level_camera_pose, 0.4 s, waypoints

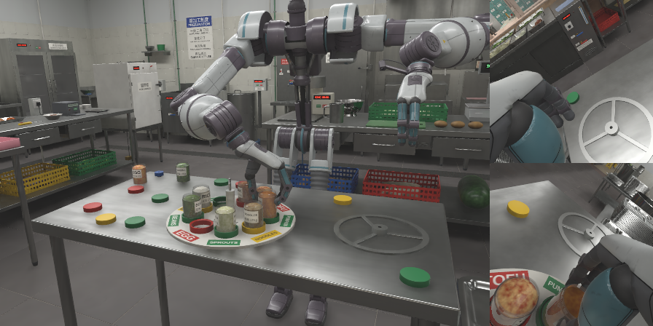R 54 366 1011, 0 100 0, 97 0 -25, 45, tips 21 25 153, 30 90 155, 6 89 154. L 429 198 1000, 0 100 -1, 37 1 93, 75, tips 21 -10 153, 30 -106 155, 6 -106 155. Base. Camera 445, -1 25 97, 100 3 0
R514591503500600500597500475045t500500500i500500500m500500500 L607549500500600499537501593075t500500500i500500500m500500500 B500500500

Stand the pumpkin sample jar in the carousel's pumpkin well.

R514595503500600500597500475030t503534490i499477494m500487496 L607549500500600499537501593076t499500500i500499500
